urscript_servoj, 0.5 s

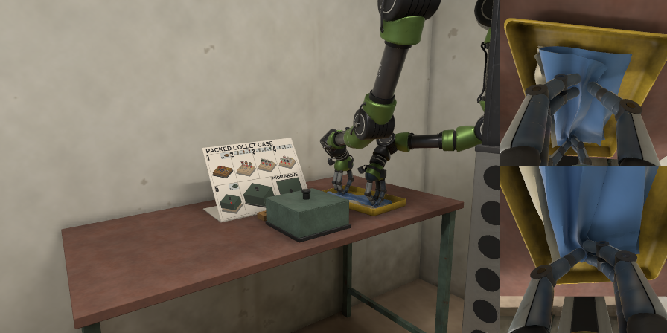R joints -25 -8 94 39 -72 104, 371 -14 32, 0 0 -100, 5 -100 0, 0, tips 0 -6 144, 12 8 146, -12 9 145. L joints -21 20 60 40 -69 101, 547 -27 40, 0 0 -100, 2 -100 0, 9, tips 0 13 145, 12 -12 146, -12 -13 146. Torso joints 804. Base. Camera -560 1106 474, 84 -50 -20, -52 -85 -4
servoj([-0.4372, -0.1438, 1.6375, 0.6730, -1.2605, 1.8191]) # right
rq_move(255) # right
set_thumb([0.000, -0.006, 0.144]) # right
set_index([0.012, 0.008, 0.146]) # right
set_middle([-0.012, 0.009, 0.145]) # right
servoj([-0.3646, 0.3534, 1.0528, 0.6931, -1.2003, 1.7649]) # left
rq_move(238) # left
set_thumb([0.000, 0.013, 0.145]) # left
set_index([0.012, -0.012, 0.146]) # left
set_middle([-0.012, -0.013, 0.146]) # left
set_torso([0.804])
set_base([0.000, 0.000, 0.0000])

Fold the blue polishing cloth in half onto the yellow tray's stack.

servoj([-0.4175, -0.1525, 1.7292, 0.6622, -1.3368, 1.8562]) # right
set_thumb([0.000, 0.001, 0.140]) # right
set_index([0.012, 0.002, 0.144]) # right
set_middle([-0.012, 0.002, 0.143]) # right
servoj([-0.3709, 0.3813, 1.0363, 0.6897, -1.2053, 1.7777]) # left
rq_move(191) # left
set_thumb([0.000, 0.025, 0.145]) # left
set_index([0.012, -0.024, 0.146]) # left
set_middle([-0.012, -0.024, 0.146]) # left
set_base([0.000, 0.000, 0.0004])
